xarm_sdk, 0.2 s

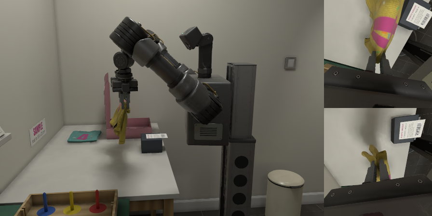R 449 -67 283, -2 6 -100, -96 -28 0, 9. L 410 68 283, 2 -8 -100, -96 -28 0, 12. Base. Camera 173 1270 534, 6 -98 -21, -100 -6 0
right.set_servo_cartesian([448.8, -66.7, 282.7, -180.0, 3.8, -73.8])
right.set_gripper_position(72)
left.set_servo_cartesian([410.3, 67.9, 283.4, -179.9, -4.5, -73.7])
left.set_gripper_position(93)
base.move(0.0, 0.0, 0.0)

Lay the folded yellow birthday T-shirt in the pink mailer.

right.set_servo_cartesian([450.2, -68.6, 281.8, -180.1, 3.9, -73.9])
right.set_gripper_position(49)
left.set_servo_cartesian([411.7, 66.2, 283.3, -180.0, -4.4, -73.6])
left.set_gripper_position(57)
base.move(2.0, 0.0, -0.7)
